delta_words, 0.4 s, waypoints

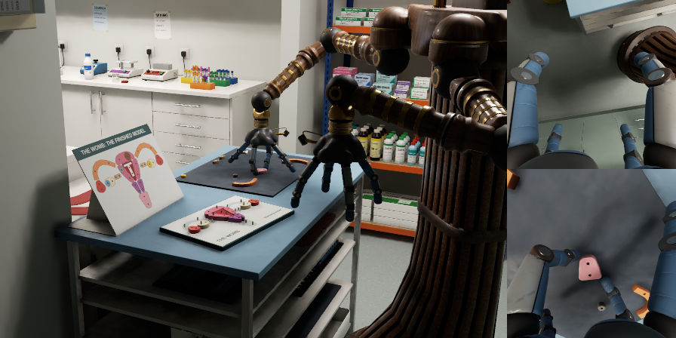R 38 747 2506, 1 100 0, -47 0 -88, 65, tips 0 -43 179, 146 0 158, 0 42 179, -146 0 158. L 220 540 1536, 0 100 0, -16 0 99, 195, tips 0 110 179, 110 0 179, 0 -110 179, -110 0 179. Base. Camera 774, 0 29 96, 100 -1 0

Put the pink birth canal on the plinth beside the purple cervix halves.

R right 1 down 1 tipaway 0 close 3t500502500i500500500m501497500r500500500 L right 1 B500500500
